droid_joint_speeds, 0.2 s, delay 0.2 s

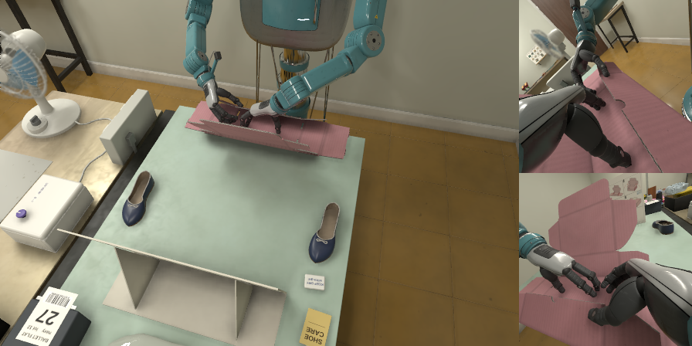R joints 5 27 -21 96 67 -38 25, 430 -110 42, -6 84 -54, 99 -2 -14, 45, tips 17 17 125, 21 76 125, 4 77 125. L joints 46 9 -54 63 70 -65 -59, 459 -10 16, -4 -2 -100, 0 100 -2, 96, tips 16 8 123, 21 -104 125, 3 -107 125. Torso joints 369. Base. Camera 1296 244 850, -60 -19 -78, -28 96 -3

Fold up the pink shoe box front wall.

[-0.68, -0.12, 0.36, 0.12, 1.80, 0.34, -2.25, 0.67, 0.005, -0.005, 0.004, 0.000, 0.000, 0.000, 0.000, 0.000, 0.000, 0.00, 0.01, 0.00, 0.00, 0.01, -0.01, 0.00, 0.14, 0.000, 0.000, 0.000, 0.000, 0.000, 0.000, 0.003, 0.005, 0.001, -0.002, 0.000, 0.000, 0.00]
